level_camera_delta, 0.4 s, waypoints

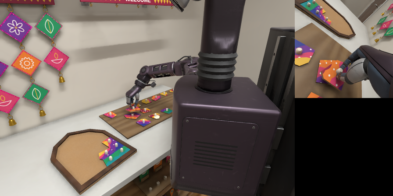R -91 432 866, -4 100 -3, -84 -4 -55, 3, tips 12 28 105, 13 50 106, 5 37 61, -9 34 53, -18 33 48. Base. Camera 1255, -1 40 91, 100 3 0

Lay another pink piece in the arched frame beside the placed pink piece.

R501500502500500500497t500502499i500499499m500500500r500500500l500500501 B506508500
